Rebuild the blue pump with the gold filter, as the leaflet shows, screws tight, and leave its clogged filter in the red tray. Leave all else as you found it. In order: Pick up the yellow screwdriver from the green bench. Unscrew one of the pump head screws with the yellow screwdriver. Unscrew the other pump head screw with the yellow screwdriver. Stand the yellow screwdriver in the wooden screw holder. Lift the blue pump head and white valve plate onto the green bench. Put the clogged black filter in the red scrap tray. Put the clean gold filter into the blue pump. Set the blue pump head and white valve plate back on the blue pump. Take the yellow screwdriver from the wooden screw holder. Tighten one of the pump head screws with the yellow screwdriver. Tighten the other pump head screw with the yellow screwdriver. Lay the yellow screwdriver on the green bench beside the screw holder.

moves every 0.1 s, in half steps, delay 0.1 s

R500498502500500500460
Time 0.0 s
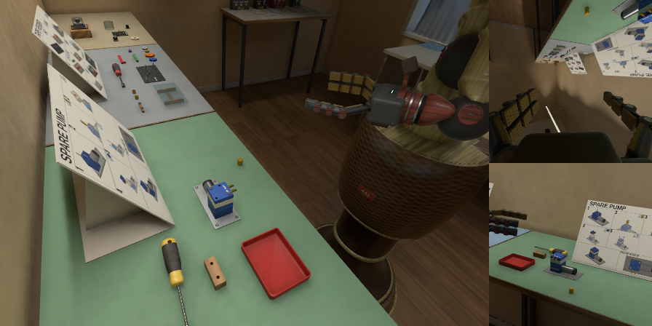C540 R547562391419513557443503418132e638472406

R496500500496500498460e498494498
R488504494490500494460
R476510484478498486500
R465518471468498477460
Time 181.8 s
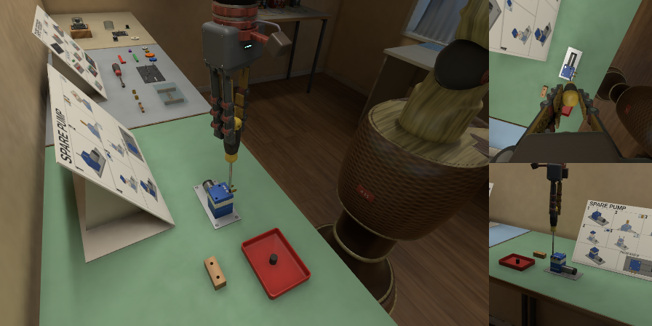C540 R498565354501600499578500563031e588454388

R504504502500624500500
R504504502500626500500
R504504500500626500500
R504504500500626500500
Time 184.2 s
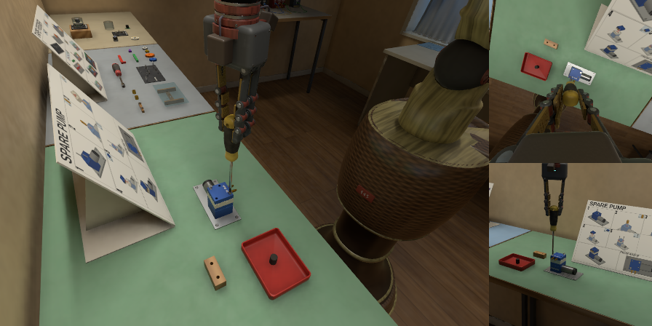C540 R499564354500600501409499542031e589454388

R500496502500370500500
R500498502500370500500
R502498500500374500500
R502496500500392500500
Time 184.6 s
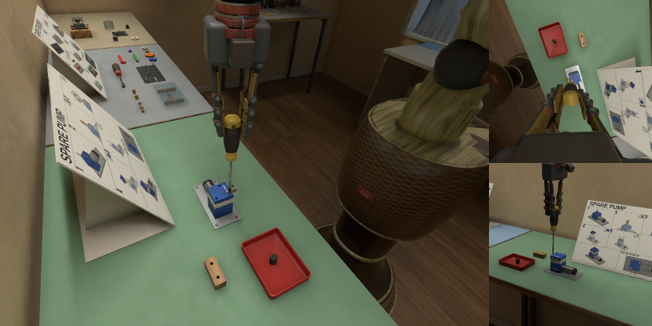C540 R498564354499600501410500456031e589454388

R502496500500416500500
R502496502500452500500
Re498512500
R502496502500496502500
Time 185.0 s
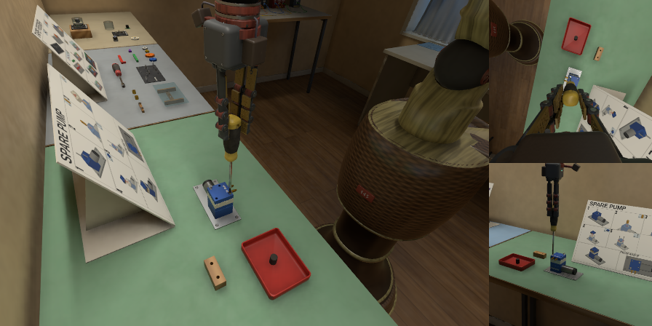C540 R498564354499600500434500425031e589454388

hold
hold
R504504500
R504510500
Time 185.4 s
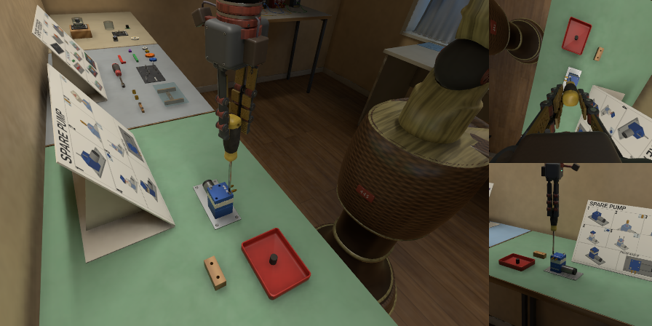C540 R498565354498600500435499424031e590454388

hold
R502504502
hold
hold
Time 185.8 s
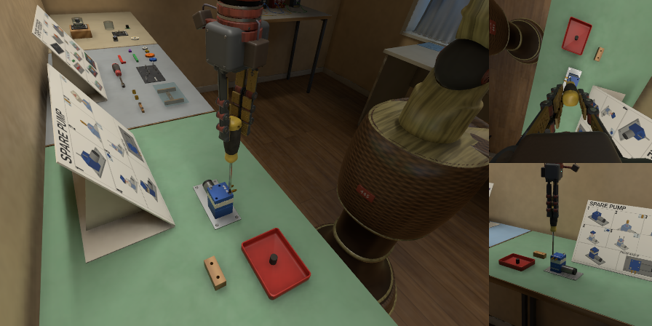C540 R499565354498600500435499424031e589454388

R502504502500548500500
R502504502500596500500
R502504502500622500500
R502504502500624500500
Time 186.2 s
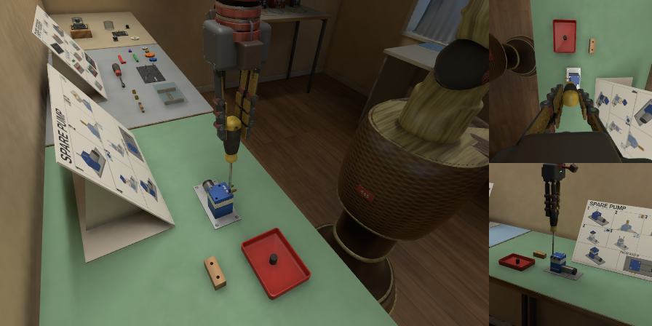C540 R498565354499600501406500466031e589455388

R504504504500626500500
R504504504500626502500
R504504504500626502500
R504504504500626500500
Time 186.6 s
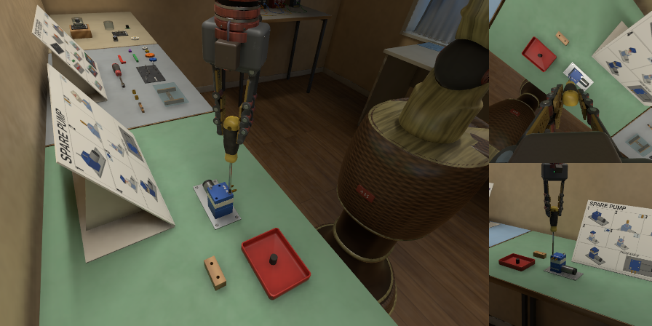C540 R499565354500600502413499549031e589455388

R502504502500626500500
R504504502500626500500
R504504502500626500500
R504504504500626500500
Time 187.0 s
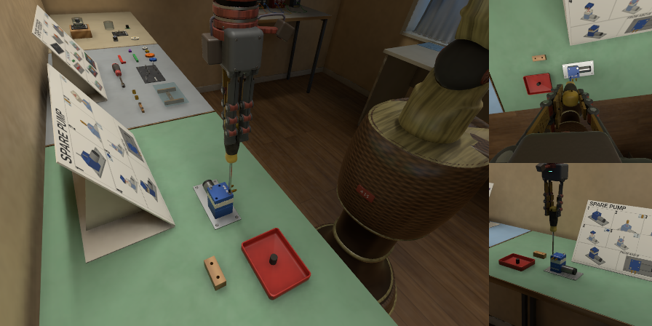C540 R498565354501600501481499598031e588455388

R504504502500626500500
R504504502500626500500
R504504502500626500500
R504506502498626500500
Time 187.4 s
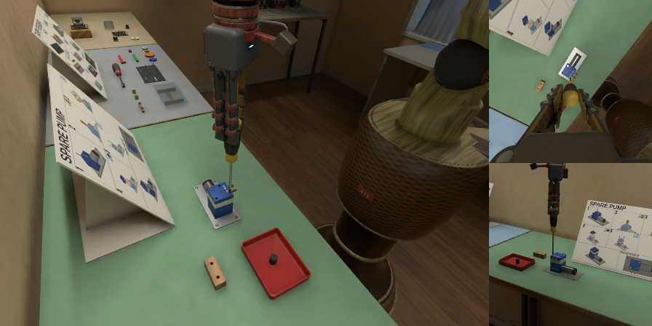C540 R498565354501600500562499578031e588455388

R504506502500626500500
R504506500500626500500
R504506500500626500500
R504506502498626500500
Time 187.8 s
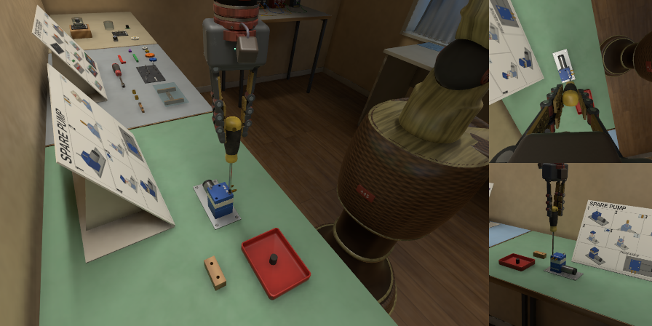C540 R498565354500600499600500503031e588455388

R504506502498626500500
R502504502498618500500
R502498500500578500500
R502492500500524500500
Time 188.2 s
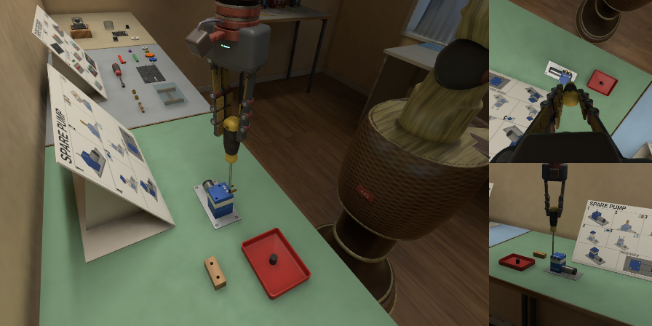C540 R498565354500600499575500434031e589454388

R504490500500456500500
R504490502498406500500
R504494502498378498500
R504496504500372498500
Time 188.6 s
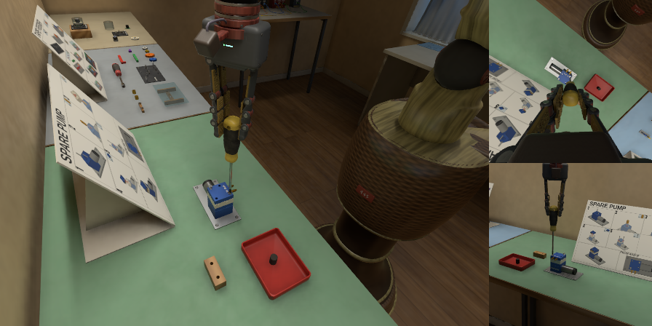C540 R499564354500600498598499480031e589454389

R502496502500372500500
R502496502500372500500
R502496502500372500500
R502498502500370500500
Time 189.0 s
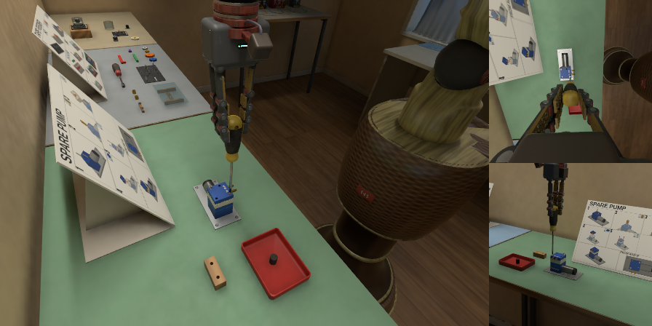C540 R499564354501600500577499564031e589454388

R502498502500370500500
R502496502500370498500
R502496502500372498500
R500496502500372500500
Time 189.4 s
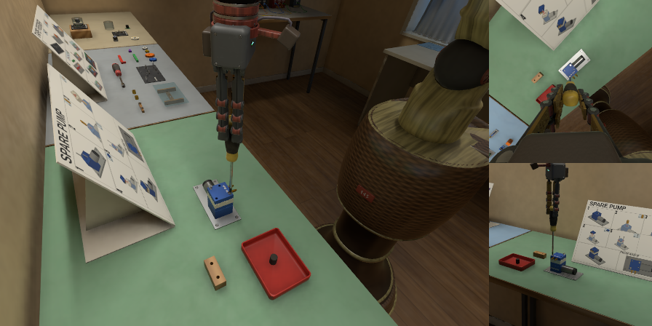C540 R499564354502600501498499600031e588455388

R502498502500372500500
R502496502500370500500
R502496500500370500500
R502496500500370500500
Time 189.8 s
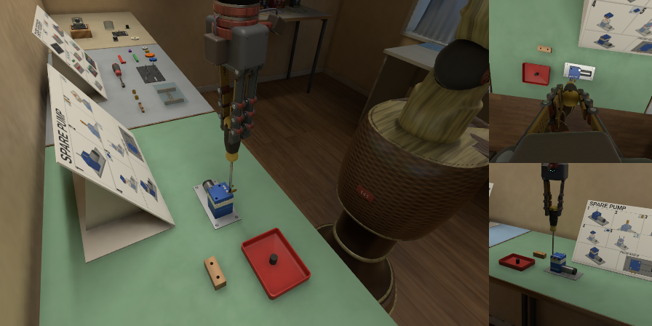C540 R499564354500600502421499561031e589454388

R502496502500372500500
R502496502500372500500
R502496502500372500500
R502496502500374500500
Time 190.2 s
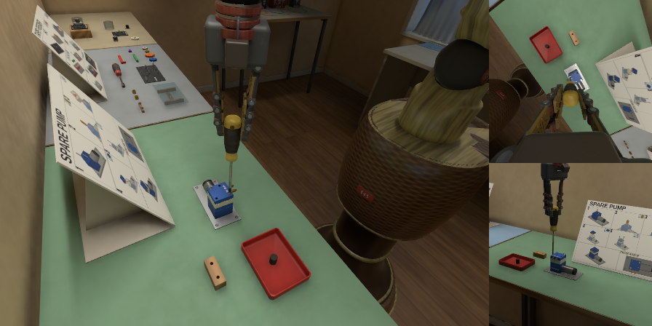C540 R499564354499600501403499476031e590454388

R500496500500392500500
R500496500500416500500
R502496500500450500500
R502496502
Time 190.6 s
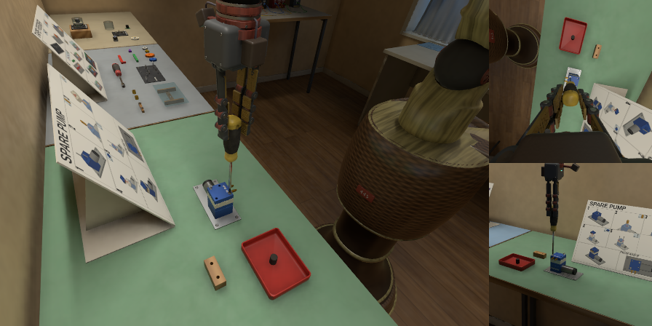C540 R498565354499600500433499425031e590454388

R502496502
R502496502500500500500
hold
R502500502
R502508502
R502510502
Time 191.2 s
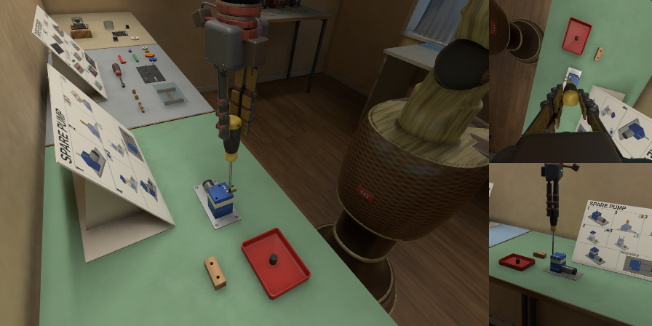C540 R498565354499600500435499424031e589454388

hold
hold
R502504500500544500500
R502504502500590500500
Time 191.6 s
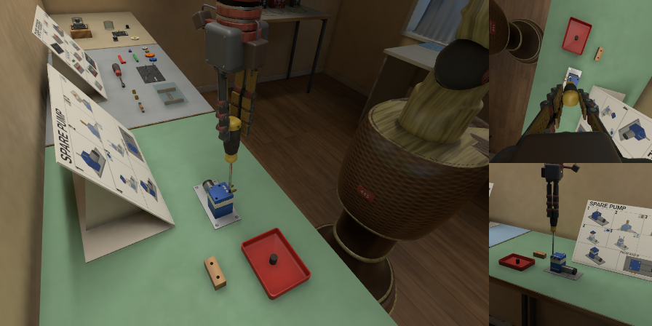C540 R498565354499600500434499425031e589454388

R502504502500616500500
R504504502500616502500
R504504502500616502500
R504504502500618502500
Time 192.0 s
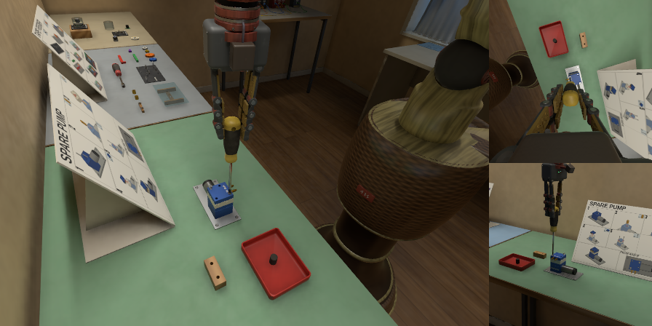C540 R498565354499600502400499492031e589454388

R502504504498618500500
R502504504498618500500
R504504504500618500500
R504504502500618500500
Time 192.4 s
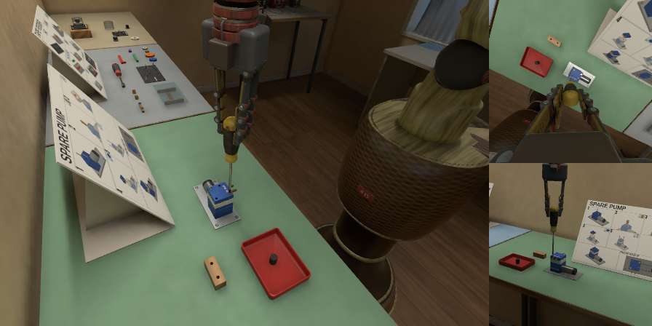C540 R498565354501600501426499567031e588455388

R504504502500618500500
R504504502500618500500
R504504502500618500500
R506504502500618500500
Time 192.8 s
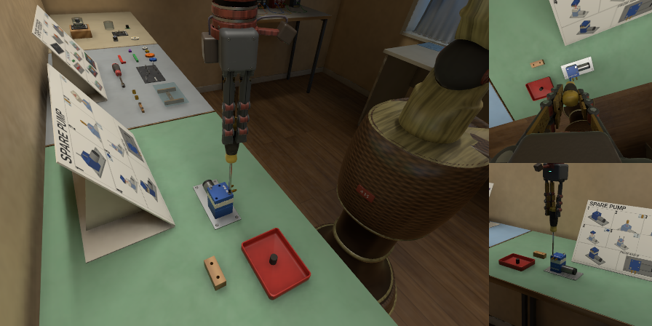C540 R498565354501600501497499600031e588455388

R506504502500618500500
R504504502500618500500
R504504502500616500500
R504504500500616500500
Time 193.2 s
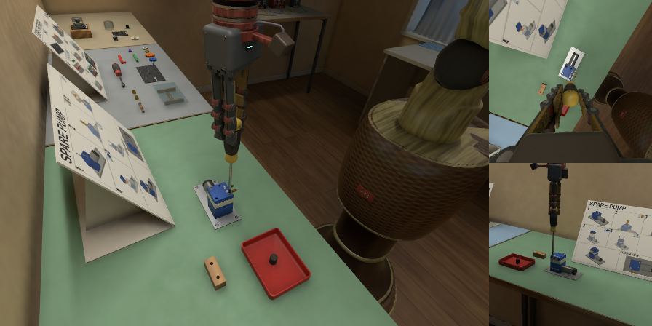C540 R498565354501600500570499571031e588455388

R504504500500618500500
R504504500500612500500
R504504502498574500500
hold
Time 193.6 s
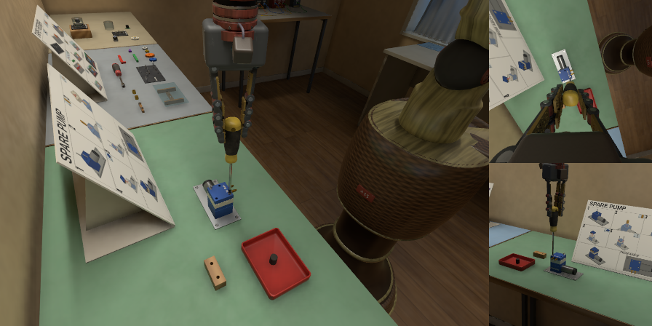C540 R498565354501600499600499503031e588455388

hold
R504504500500502500500
hold
hold
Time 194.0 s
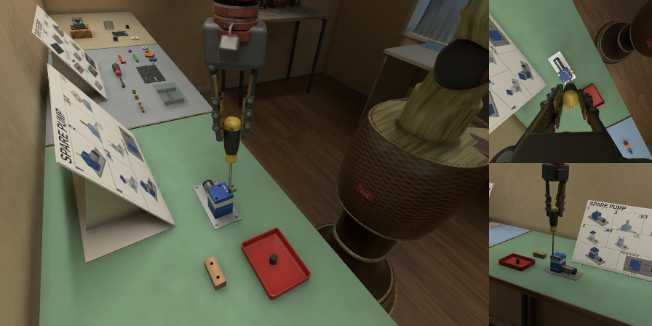C540 R498565354500600499600500497031e588455388

hold
R504502502498494500500
R504500502498488500500
R504494502498488500500
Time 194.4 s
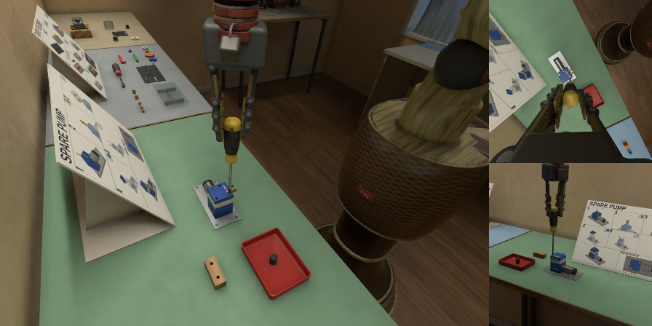C540 R498565354500600499600500501031e588454388

R504490502500486500500
R504490502500450500500
R504492502500404500500
R504496502500378498500
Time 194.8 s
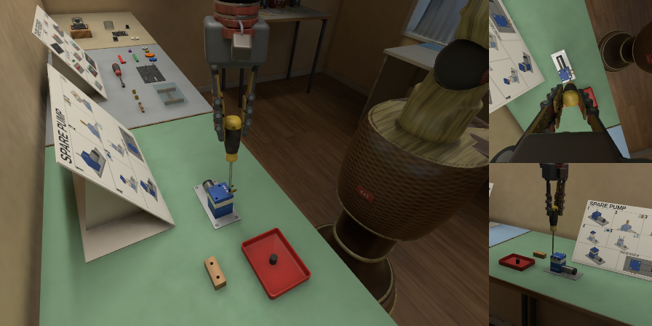C540 R499564354501600499594500535031e589454388

R502496502500372498500
R502498502500372498500
R500496502500372500500
R502496500500372500500
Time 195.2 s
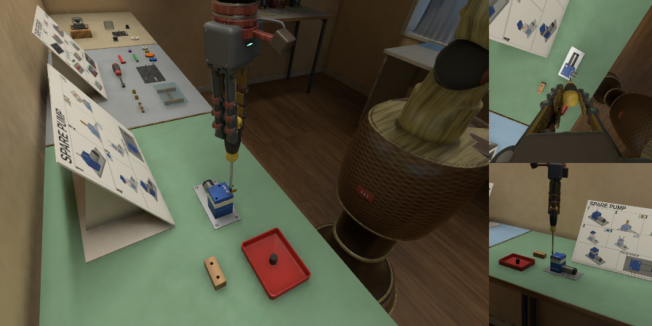C540 R499565354502600500532499595031e588454388

R502496500500370500500
R502496502500370500500
R502496502500370500500
R502496502500372500500
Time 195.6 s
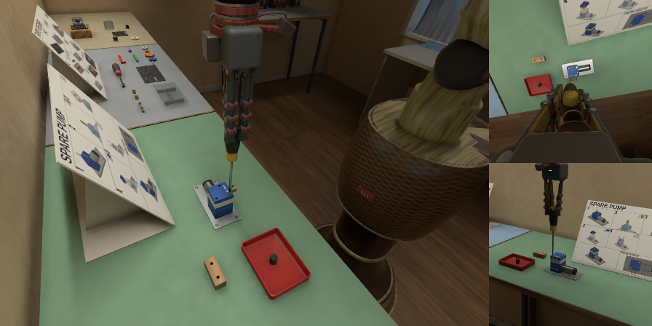C540 R499564354501600501446499584031e589454388

R502498502500372498500
R500496502500372498500
R500496502500370500500
R502496500500370500500
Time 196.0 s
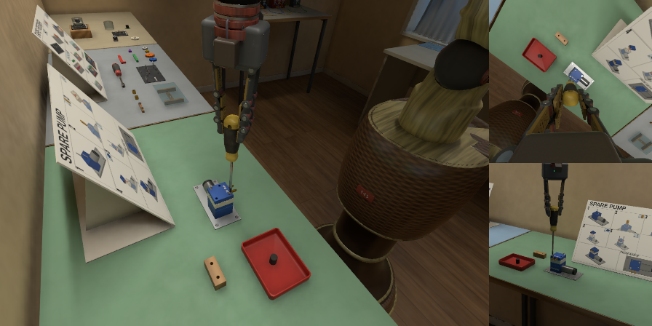C540 R498564354500600502401500511031e589454388

R504496500500370500500
R502496500500372500500
R500496502498372500500
R502498502500372500500
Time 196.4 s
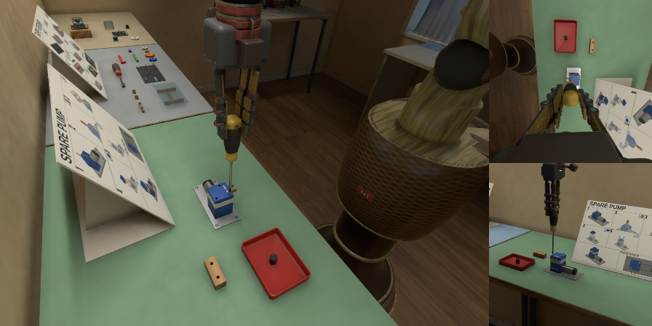C540 R498564354499600501430499429031e590454388

R502496502500374500500
R502496500500390500500
R502496500500414500500
R502496500500452500500
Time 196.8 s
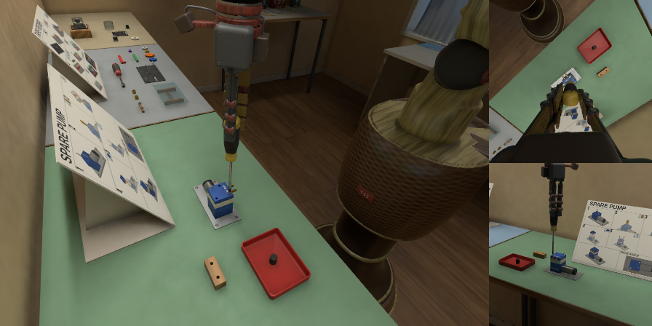C540 R498564354498600500498500400031e590454388

R502496502500482500500
hold
hold
R504496500500500500500
hold
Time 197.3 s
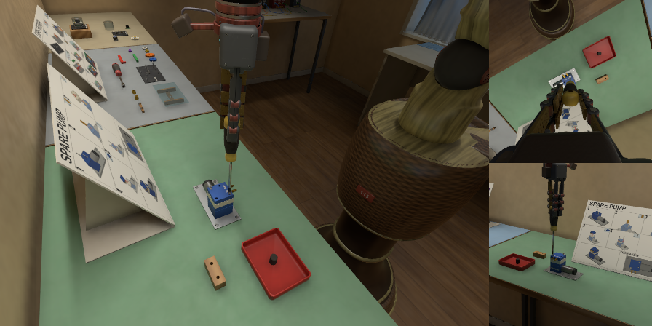C540 R498564354499600500506500400031e590454388

hold
hold
hold
R502504500
R502510500
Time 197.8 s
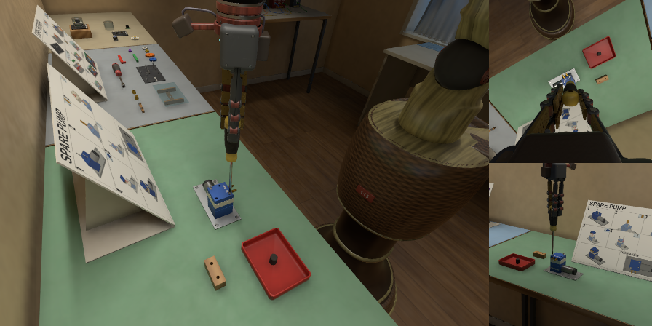C540 R499564354499600500506500400031e590454388

hold
hold
R504502502498546500500
R504502502498594500500
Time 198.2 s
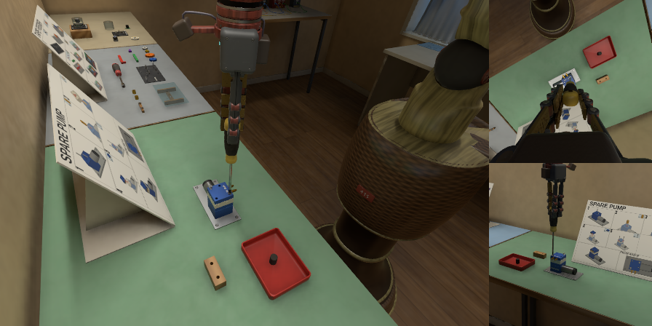C540 R499565353498600500505500400031e589454388

R504502502498622500500
R502502502498626500500
R502502502498628500500
R502502502498624500500
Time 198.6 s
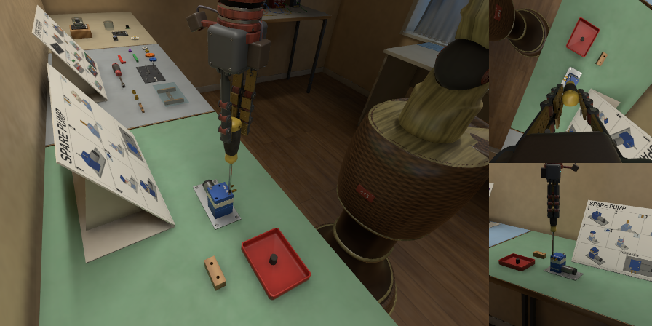C540 R499565354498600501431500428031e589454388

R504502502498596500500
R504502502498568500500
R504502502498552500500
R502502502500548500500
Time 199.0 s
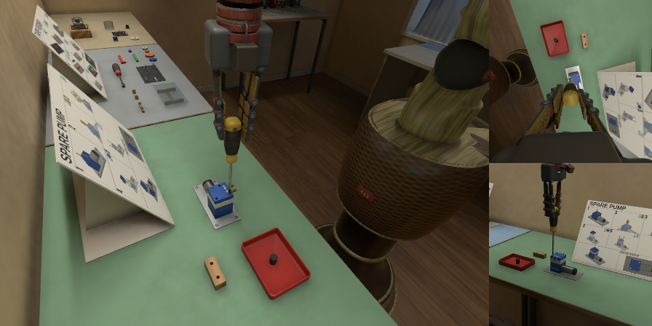C540 R499565354498600502403499477031e589454388

R502502502500546500500
R502496502500494500500
hold
hold
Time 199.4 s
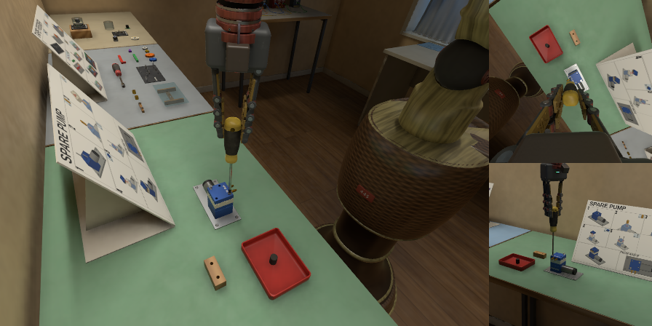C540 R499565353499600502401499487031e589454388

hold
hold
R502490502
R500484504500496500500
